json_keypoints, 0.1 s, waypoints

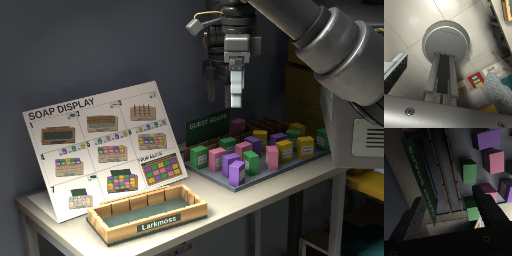R 397 -611 182, 0 0 -100, -72 70 0, 67. L 312 51 428, 0 0 -100, 0 -100 0, 110. Base. Camera 259 1253 821, 11 -92 -36, -99 -11 -2
{"right": {"points": [397.2, -611.4, 301.5, 428.1, -641.7, 181.5, 365.8, -581.1, 181.6]}, "left": {"points": [312.1, 51.2, 547.9, 312.2, -13.9, 428.0, 312.0, 116.1, 427.9]}, "base": [0.0, 0.0, 0.000]}

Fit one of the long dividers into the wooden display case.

{"right": {"points": [410.9, -625.7, 234.4, 424.0, -637.7, 114.4, 398.9, -612.6, 114.4]}, "left": {"points": [312.8, 51.7, 547.9, 312.8, -13.3, 427.9, 312.6, 116.7, 427.9]}, "base": [-0.2, 0.0, 0.001]}
